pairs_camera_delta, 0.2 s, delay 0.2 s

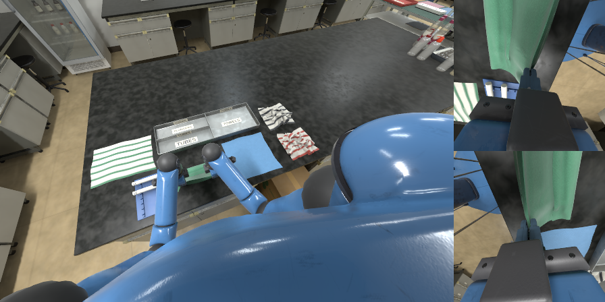R -60 119 780, 0 51 86, -36 -80 48, 8. L -219 159 757, 0 51 86, 35 80 -48, 2. Base. Head -21 59. Camera 1625, 0 -51 -86

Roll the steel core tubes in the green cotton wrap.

R: position x=-3 y=-10 z=+1 grip=-1 | L: position x=-5 y=-12 z=+1 grip=-2 | base forward=+0 left=+0 turn_left=+0.0
